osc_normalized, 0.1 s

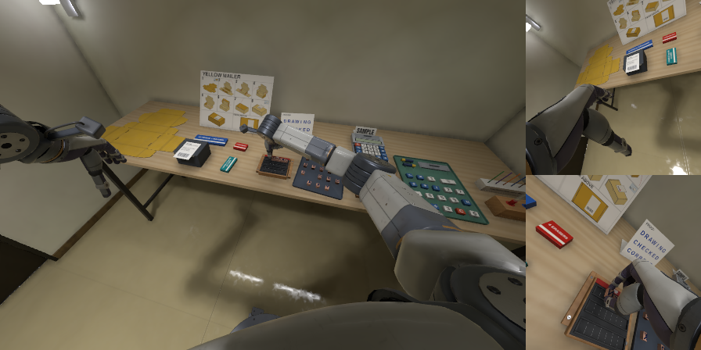R 717 -219 59, -1 0 -100, 87 -50 0, 5, tips 15 31 124, 17 58 126, 7 45 62, -10 42 57, -22 42 51. L 518 260 256, 0 0 -100, -100 0 0, 96, tips 15 12 123, 21 -106 124, 4 -106 125, -13 -107 122, -28 -104 102. Base. Camera 128 -20 574, 66 -18 -73, -26 -96 0

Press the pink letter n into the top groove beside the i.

[0.003, 0.004, -0.001, 0.000, 0.000, 0.000, 1.00, 0.000, 0.000, 0.000, 0.000, 0.000, 0.000, 0.000, 0.000, 0.000, -0.006, 0.005, -0.005, 0.000, 0.000, 0.000, 0.000, 0.000, 0.000, 0.000, 0.000, 0.000, -1.00, 0.000, 0.000, 0.000, 0.000, 0.000, 0.000, 0.000, 0.000, 0.000, 0.000, 0.000, 0.000, 0.000, 0.000, 0.000, 0.000, 0.000, 0.000]
